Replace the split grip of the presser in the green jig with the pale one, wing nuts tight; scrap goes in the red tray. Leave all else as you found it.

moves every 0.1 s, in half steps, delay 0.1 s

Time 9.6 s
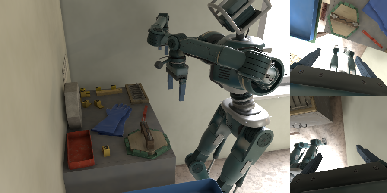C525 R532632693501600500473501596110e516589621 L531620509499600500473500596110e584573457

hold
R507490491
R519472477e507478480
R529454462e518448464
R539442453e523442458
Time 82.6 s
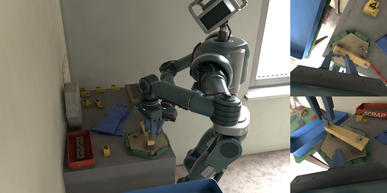C525 R512671510460555427412500547000e534639626 L503654487500600500456500590038e560602438

hold
hold
R498512501
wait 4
L497502499
L497504499
L498508501
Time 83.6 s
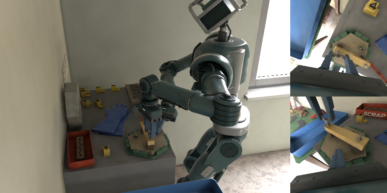C525 R512671510460555426412500547000e535639626 L503654487500600500456500590038e560602438

L498508501
L500508500
L500508500
L500508500500508500500
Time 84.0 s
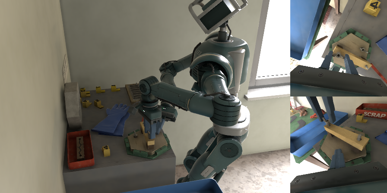C525 R512671510460555426412500547000e535639626 L503656487500600500456500590038e559601438

L497506499500546500500
L497502499500580500500
L497502499500562500500
L498502501500526500500
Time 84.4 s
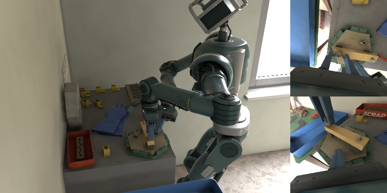C525 R512671510460555426412500547000e535639626 L503656487500600500491500600038e559601438

hold
hold
L498502501500500500510
L498502501500500500509
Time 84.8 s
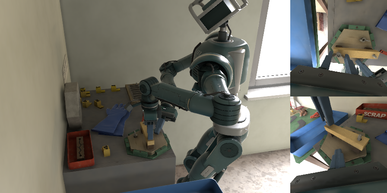C525 R512671510460555426412500547000e535639626 L503656487500600500496500600038e559601438

hold
L499502498
L504502498
L519498499
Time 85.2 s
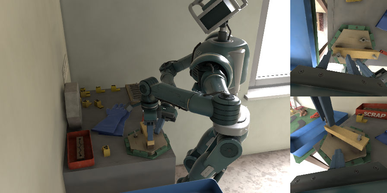C525 R512671510460555426412500547000e535639626 L503657487500600500496500600047e559601438

L534494503e530504498
L527496517
L506498526500496500500
L472502510500484500500
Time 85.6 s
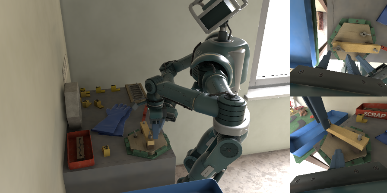C525 R512671510460555426412500547000e535639626 L508656489499600500496500600047e563601437

L443502494500470500500
L435502499500462500500
L442502516500462500500
L468502533500462500500
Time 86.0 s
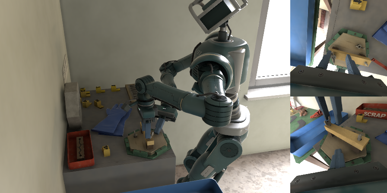C525 R512671510460555426412500547000e535639626 L498656490500600500474500597047e553602438

L497500540500462500500
L525500535500462500500
L542500522500460500500
L544500497500460500500
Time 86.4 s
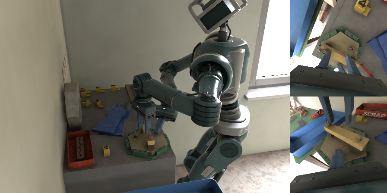C525 R512671510460555426412500547000e535639626 L498656497500600499448501585047e545603440

L531500472500460500500
L505502450500460500500e554498488
L482502441500462500500
L459502448500462500500
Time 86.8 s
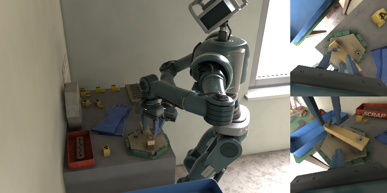C525 R512671510460555426412500547000e535639626 L503656491500600500425500566046e555602438

L446502464500464500500
L451502497500478500500
L463502526
L490502548
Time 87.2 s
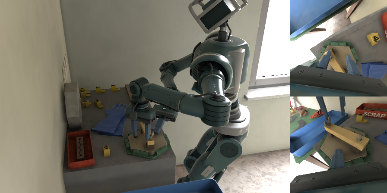C525 R512671510460555426412500547000e535639626 L493656486500600500413500550047e552602438

L512500554
L533500543
L547502524
L545502494
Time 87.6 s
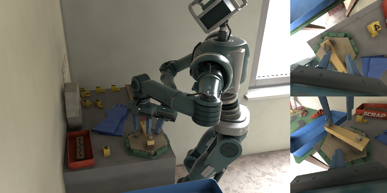C525 R512671510460555426412500547000e535639626 L497656496500600499413500550046e546603440

L531500470
L508500451
L483502444e531502496
L462502455
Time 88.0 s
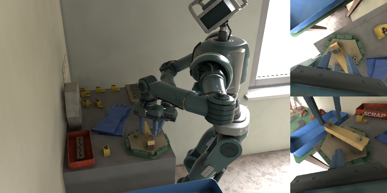C525 R512671510460555426412500547000e535639626 L502656489500600500413500550046e555601438

L451502477
L456502510
L469502535
L493500551
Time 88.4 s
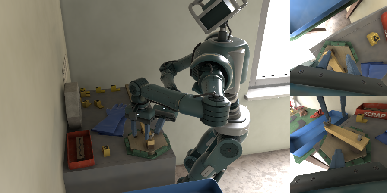C525 R512671510460555426412500547000e535639626 L493656487500600500413500550047e552602439

L518500553
L538500538
L548502517
L542502487
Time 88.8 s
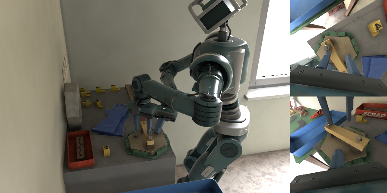C525 R512671510460555426412500547000e535639626 L497656496500600499413500550046e546603440

L526500463
L500500448
L478502447e523502497
L459502463
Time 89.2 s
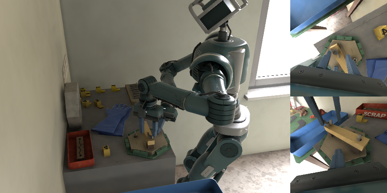C525 R512671510460555426412500547000e535639626 L501656488500600500413500550047e556601438

L450502484
L459502515
L477502538
L502502551
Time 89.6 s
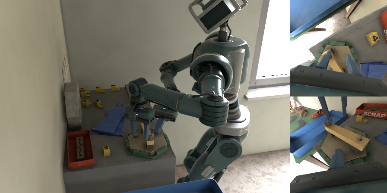C525 R512671510460555426412500547000e535639626 L493657487500600500413500550047e551602439

L524500553
L541500535
L548500510
L537502480
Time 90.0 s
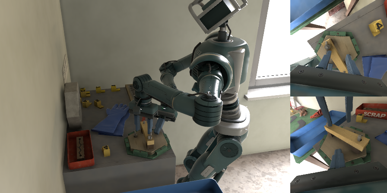C525 R512671510460555426412500547000e535639626 L498657496500600499413500550046e546603440

L525502461500498500500
L520502465499488498500
L517502480499478498500e531502496
L506502482500472500500
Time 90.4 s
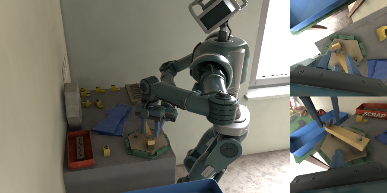C525 R512671510460555426412500547000e535639626 L504657490500600499411500545047e557601438

L491500480500474500500
L489500485500482500500
hold
hold
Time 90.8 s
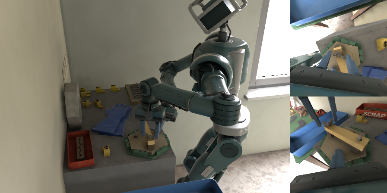C525 R512671510460555426412500547000e535639626 L503657487500600500405500530047e560601438

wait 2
L497502499500500500460
L497502499500500500460
L500500500500500500460
L500500500500500500490
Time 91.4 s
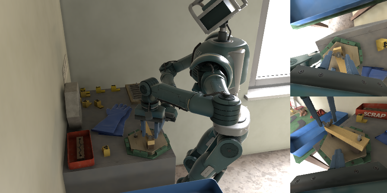C525 R512671510460555426412500547000e535639626 L503657487500600499405500530039e559601438

L500500500500500500490
L500500500500500500490
L500500500502520499490
L500500500502554499500
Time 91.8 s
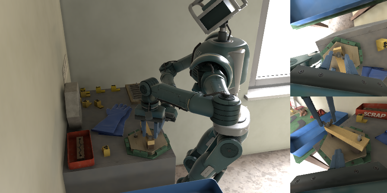C525 R512671510460555426412500547000e534639626 L503657487500600499405500532037e559601438

L500500500500578500500
L500500500500586500500
L500500500500582500500e498504501
L500500500500570500500
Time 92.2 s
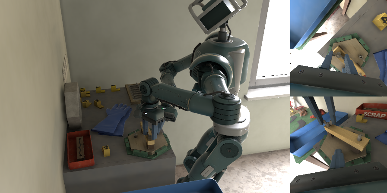C525 R512671510460555426412500547000e534639626 L503657487500600500436500577037e560600438

L500500500500556500500
L500500500501540497500
L500500500501526497500
L500500500500514500500
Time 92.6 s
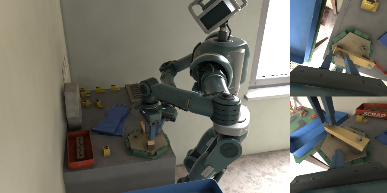C525 R512671510460555426412500547000e535639626 L503657487500600500467500594037e559601438

hold
hold
L502500499500504500512
hold
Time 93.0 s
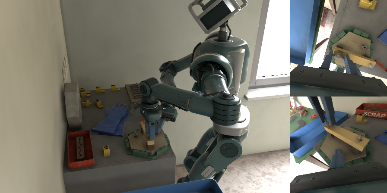C525 R512671510460555426412500547000e535639626 L503657487499600500470500595037e559601438

L499500498
hold
L497490499
L498470501
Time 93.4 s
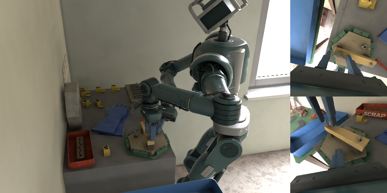C525 R512671510460555426412500547000e535639626 L503657487500600500471500596049e560601438

L488464514
L473476533499502498500
L455492553499506498500
L446498568502510499500
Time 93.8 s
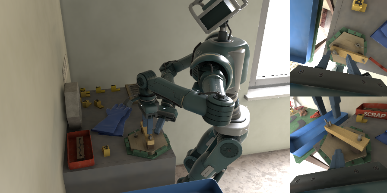C525 R512671510460555426412500547000e535639626 L500651492500600499472501596049e554602438

L445510571502512499500
L451526564500512500500
L465542545500510500500
L483554522
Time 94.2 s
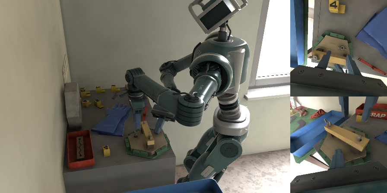C525 R512671510460555426412500548000e535639626 L489654506500600499481501598049e533605444

L497550503
L499538498
L499524498
hold
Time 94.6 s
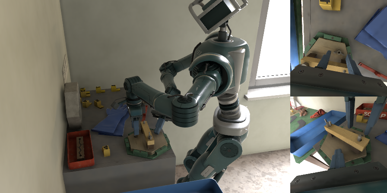C525 R512671510460555426412500547000e535639626 L488664507500600500482500598049e530606446

hold
hold
hold
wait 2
L500512500500502500500
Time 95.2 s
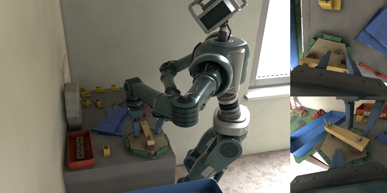C525 R512671510460555426412500547000e535639626 L488664507500600500482500598049e530607446

L501522502
L502524504500502500500
L499518503
L500510500
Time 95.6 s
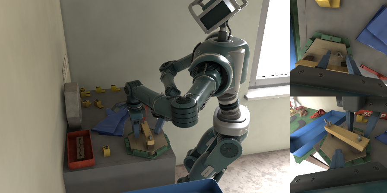C525 R512671510460555426412500547000e535639626 L488668508500600500483500599049e530607446

hold
hold
hold
L498502501500500500460
L497502499500500500460
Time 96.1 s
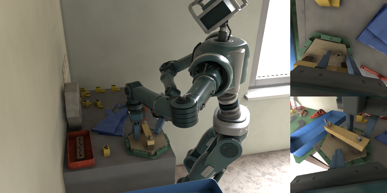C525 R512671510460555426412500547000e535639626 L488669508500600500483500599049e530607446

L499502498500500500460
L499500498500500500490
L500500500500500500490
L498500501500500500490
L498488501500500500490
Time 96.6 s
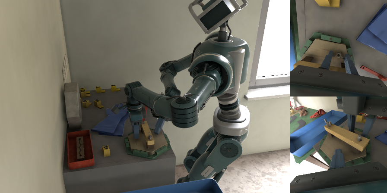C525 R512671510460555426412500547000e535639626 L488669508500600500483500599038e530607446

L499468498
L500452500500494500500
L500446500500486500500
L505450507500476500500
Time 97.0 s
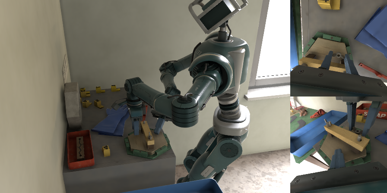C525 R512671510460555426412500547000e535639626 L488663508500600500481500598038e530607446

L513456516500470500500
L522468526500470500500
L525482529500474500500
L523494525502482499500
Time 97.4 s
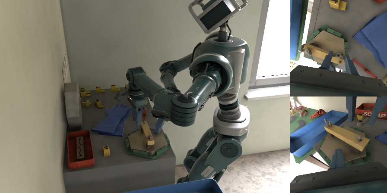C525 R512671510460555426412500547000e535639626 L491653511499600500463500593038e529606447

L519500518
L511502511
hold
hold
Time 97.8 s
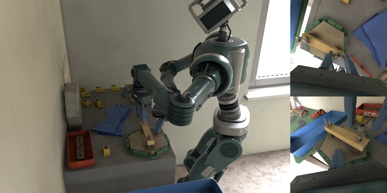C525 R512671510460555426412500547000e535639626 L495652515499600500455499589038e527606448

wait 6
L500500500
L503500503
L506502504
L509502505
